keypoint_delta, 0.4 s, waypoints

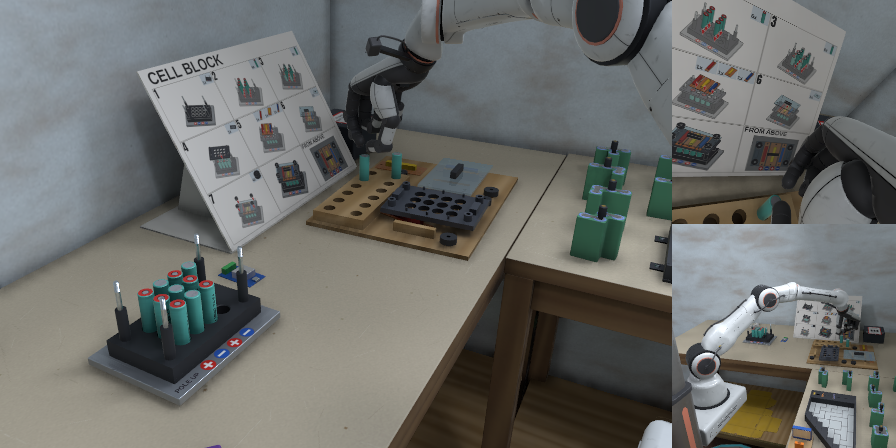R 57 387 1103, -10 99 -6, -48 0 87, 7, tips 24 47 155, 25 87 157, 9 62 105, -14 57 94, -31 55 84. Base. Camera 469, 0 44 90, 100 0 0

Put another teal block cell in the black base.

R498501499501500501501500501t500500500i500499500m500501500l500500500 B500500500
